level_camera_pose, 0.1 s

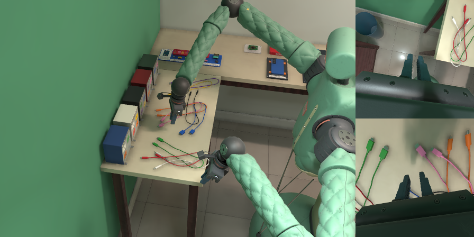R -14 1306 1396, -18 98 -3, -16 0 99, 23. L 112 1167 916, -42 90 8, 18 0 98, 12. Base. Camera 1366, 1 68 73, 100 -1 0
R497827599482598497484500599023 L528792479458590508518500598012 B500500500

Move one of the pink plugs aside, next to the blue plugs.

R490828608480597489452500588023
